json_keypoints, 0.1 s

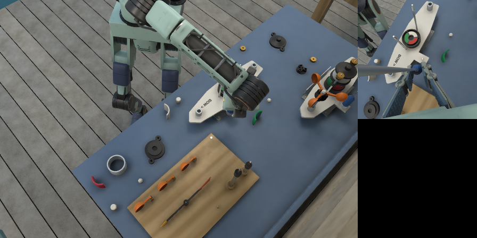R 394 412 146, -41 -4 -91, -10 99 0, 23. Base. Camera 926 315 1004, -46 -8 -88, -17 99 0
{"arm": {"points": [443.2, 416.9, 255.4, 396.2, 390.1, 146.1, 391.8, 433.3, 146.1]}, "base": [0.0, 0.0, 0.000]}

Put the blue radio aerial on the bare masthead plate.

{"arm": {"points": [414.7, 439.6, 245.5, 372.8, 408.5, 136.2, 362.7, 439.7, 136.1]}}
